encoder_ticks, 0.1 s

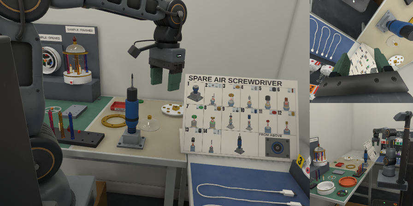R joints 57 -2 101 0 81 -5, 256 -305 281, 0 0 -100, 79 61 0, 64. Torso joints 386. Base. Camera -341 -247 447, 93 -5 -36, -4 -100 5
2698,2023,3198,2047,2971,1993,64,386,0,0,2048

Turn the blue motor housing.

2676,2021,3146,2047,3025,2254,64,386,0,0,2048
